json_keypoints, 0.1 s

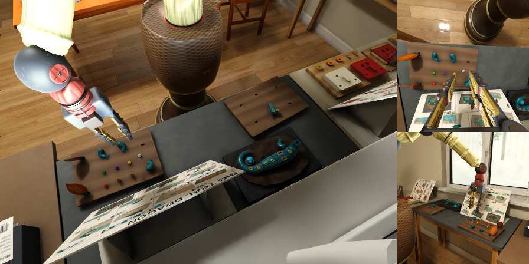R 415 -474 163, 2 14 -99, 9 99 14, 36. Camera 806 -441 694, -43 27 -86, 56 83 -2
{"arm": {"points": [412.6, -491.2, 281.8, 412.2, -501.8, 159.0, 417.3, -446.5, 167.0]}}

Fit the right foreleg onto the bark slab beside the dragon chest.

{"arm": {"points": [380.3, -550.3, 266.8, 379.2, -561.9, 144.1, 383.5, -506.5, 151.7]}}
